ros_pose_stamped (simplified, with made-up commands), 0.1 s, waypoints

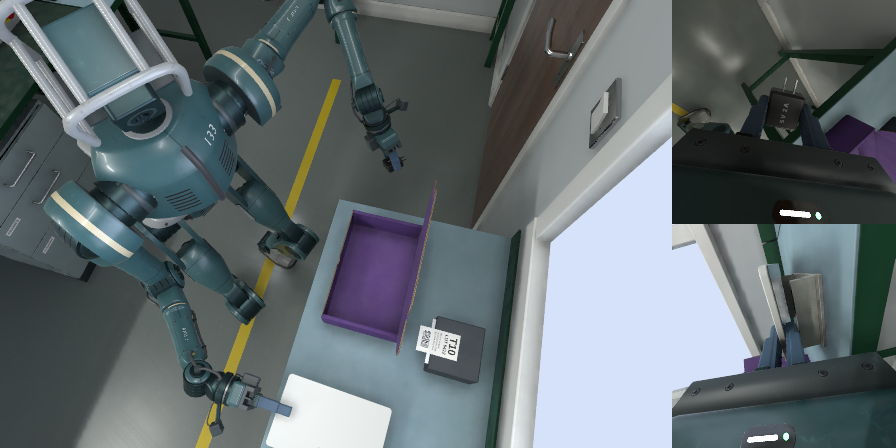R 537 -257 58, 93 35 -11, -10 -4 -99, 8. L 352 402 53, 43 -2 -90, 82 -41 40, 41. Base. Camera 664 -143 1024, -30 28 -91, 78 62 -6
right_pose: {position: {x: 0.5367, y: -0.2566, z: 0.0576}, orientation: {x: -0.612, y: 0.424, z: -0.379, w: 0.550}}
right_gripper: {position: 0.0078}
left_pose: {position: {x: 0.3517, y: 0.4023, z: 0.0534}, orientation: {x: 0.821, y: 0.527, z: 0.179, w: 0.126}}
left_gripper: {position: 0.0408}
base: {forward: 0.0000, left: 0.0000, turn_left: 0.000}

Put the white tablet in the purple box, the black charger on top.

right_pose: {position: {x: 0.4977, y: -0.2681, z: 0.1308}, orientation: {x: -0.610, y: 0.428, z: -0.379, w: 0.548}}
right_gripper: {position: 0.0001}
left_pose: {position: {x: 0.3525, y: 0.4025, z: 0.0540}, orientation: {x: 0.823, y: 0.527, z: 0.175, w: 0.123}}
left_gripper: {position: 0.0311}
base: {forward: -0.0005, left: -0.0001, turn_left: 0.000}
